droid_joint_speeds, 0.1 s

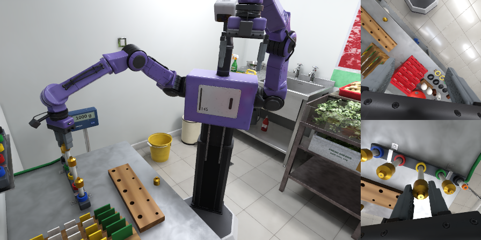R joints 133 19 -33 68 35 -76 166, 524 -557 208, 0 0 -100, -11 -99 0, 29. L joints 159 -5 30 45 57 -152 90, 459 74 582, 0 0 -100, 0 100 0, 94. Torso joints 812. Base. Camera 1106 76 704, -87 -23 -44, -28 96 4

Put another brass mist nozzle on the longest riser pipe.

[0.03, -0.01, -0.01, 0.04, -0.01, 0.02, -0.01, 0.53, 0.04, 0.02, 0.00, 0.05, -0.03, 0.04, -0.03, 0.00, 0.000, 0.000, 0.000, 0.00]
